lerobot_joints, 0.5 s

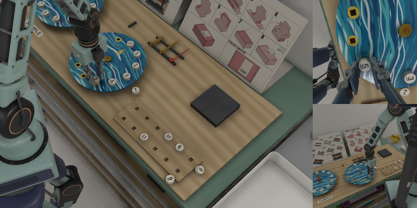R joints -37 25 5 130 -5 25 -68, 295 241 73, 0 0 -100, 91 42 -1, 24. Torso joints 428. Base. Camera 187 -651 1192, 20 53 -83, 94 -35 0
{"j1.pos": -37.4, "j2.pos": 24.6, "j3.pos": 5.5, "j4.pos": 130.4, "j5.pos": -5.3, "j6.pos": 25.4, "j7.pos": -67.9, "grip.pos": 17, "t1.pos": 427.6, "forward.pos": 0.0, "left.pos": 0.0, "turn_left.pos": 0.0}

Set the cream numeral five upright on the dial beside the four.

{"j1.pos": -37.8, "j2.pos": 27.4, "j3.pos": 5.0, "j4.pos": 130.3, "j5.pos": -5.9, "j6.pos": 22.9, "j7.pos": -67.4, "grip.pos": 0, "t1.pos": 427.4, "forward.pos": 0.1, "left.pos": 0.1, "turn_left.pos": 0.0}
